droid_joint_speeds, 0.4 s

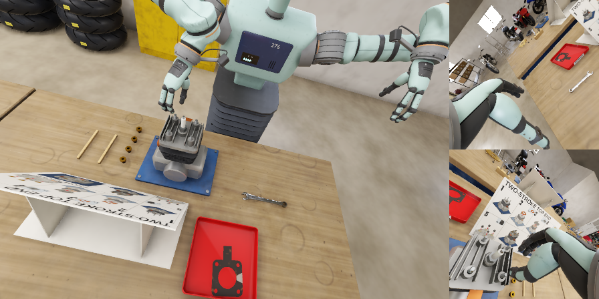R joints 130 79 -105 128 -132 95 -107, 469 -226 279, 1 1 -100, 90 -44 0, 32, tips 13 17 105, 20 61 105, 6 61 105. L joints 135 112 -88 127 -111 100 -167, 391 329 397, 0 0 -100, -100 0 0, 81, tips 13 10 103, 18 -89 104, 3 -90 105. Torso joints 211. Base. Camera 871 -115 665, -60 8 -79, -14 97 20

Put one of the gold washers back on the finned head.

[0.15, -0.08, -0.27, -0.18, -0.03, 1.18, 0.87, 0.60, 0.000, 0.000, 0.000, 0.000, 0.000, 0.000, 0.000, 0.000, 0.000, 0.00, 0.00, 0.00, 0.00, 0.00, 0.00, 0.00, 0.00, 0.000, 0.000, 0.000, 0.000, 0.000, 0.000, 0.000, 0.000, 0.000, 0.000, 0.000, 0.000, 0.000]
